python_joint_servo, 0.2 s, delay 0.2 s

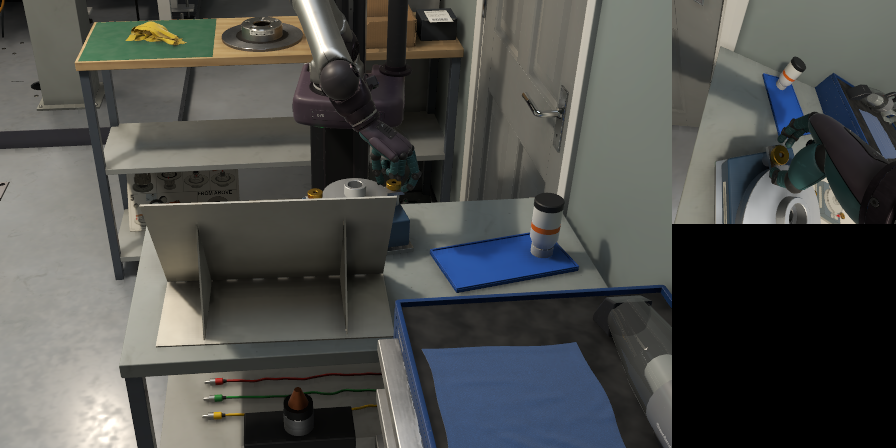R joints 17 40 35 81 14 46 -71, 600 162 127, 0 0 -100, 34 94 0, 40, tips 15 19 124, 24 74 125, 6 74 125, -10 40 66, -21 39 59. Torso joints 645. Base. Camera 2093 168 958, -84 -7 -53, -8 100 0
arm.servo_j([0.302, 0.702, 0.615, 1.421, 0.252, 0.811, -1.243])
arm.gripper.move(0.040)
arm.move_thumb(0.015, 0.019, 0.124)
arm.move_index(0.024, 0.074, 0.125)
arm.move_middle(0.006, 0.074, 0.125)
arm.move_ring(-0.010, 0.040, 0.066)
arm.move_little(-0.021, 0.039, 0.059)
torso.move(0.645)
base.move(0.000, 0.000, 0.000)

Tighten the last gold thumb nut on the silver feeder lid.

arm.servo_j([0.298, 0.703, 0.614, 1.421, 0.252, 0.809, -1.239])
arm.move_thumb(0.015, 0.020, 0.124)
